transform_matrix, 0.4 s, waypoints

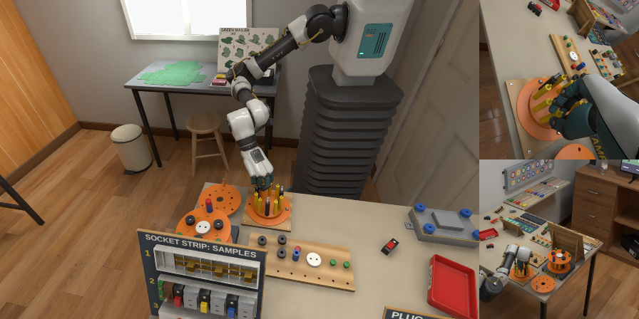R 409 -375 85, 0 0 -100, 81 58 0, 2, tips 15 37 124, 24 54 125, 6 54 125, -10 43 56, -22 42 51. Base. Camera 978 -398 685, -76 -6 -65, -5 100 -4
matrix: -0.584 0.812 -0.004 0.409 0.812 0.584 0.002 -0.375 0.004 -0.002 -1.000 0.085; gripper: 0.002; thumb: 0.015 0.037 0.124; index: 0.024 0.054 0.125; middle: 0.006 0.054 0.125; ring: -0.010 0.043 0.056; little: -0.022 0.042 0.051
base: 0.000 0.000 0.000

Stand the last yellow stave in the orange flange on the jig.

matrix: -0.584 0.812 -0.003 0.408 0.812 0.584 0.002 -0.375 0.004 -0.001 -1.000 0.083; gripper: 0.000; thumb: 0.015 0.043 0.122; index: 0.023 0.050 0.124; middle: 0.006 0.051 0.124; ring: -0.011 0.043 0.056; little: -0.022 0.042 0.050
